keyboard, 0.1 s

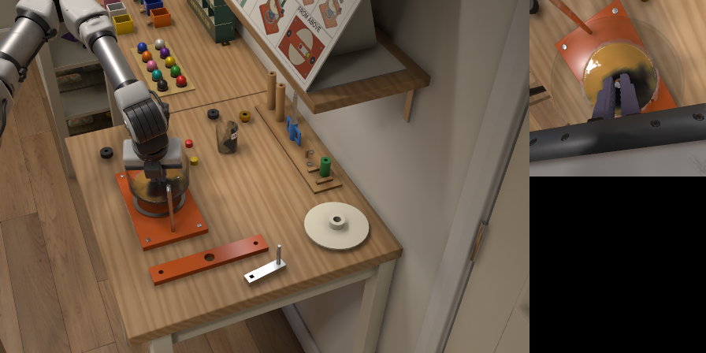R -208 943 1044, -2 93 38, 100 0 7, 9. Base. Camera 1028, 1 67 74, 100 -2 0

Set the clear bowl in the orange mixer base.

> x9
